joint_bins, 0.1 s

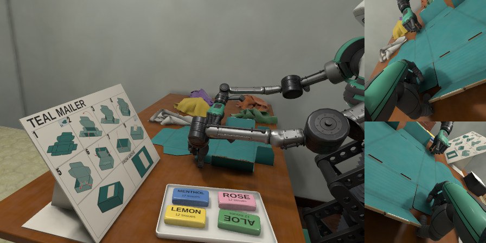R joints 58 28 -42 49 94 -74 -81, 599 -175 -1, 3 17 -99, 15 97 17, 18, tips 17 24 105, 17 70 107, 6 43 74, -10 40 66, -21 39 60. L joints 59 25 -39 45 91 -77 -84, 604 176 -1, 2 -17 -99, -13 98 -17, 18, tips 16 -24 106, 17 -70 108, 6 -44 74, -10 -40 66, -21 -39 60. Torso joints 235. Base. Camera 478 1004 434, 23 -92 -32, -96 -26 5

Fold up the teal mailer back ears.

128 128 128 128 128 128 128 48 128 128 128 128 128 128 128 128 128 128 128 128 128 128 128 128 128 128 128 128 128 128 49 128 129 128 128 128 128 128 128 128 128 128 128 128 128 128 128 128 128 128
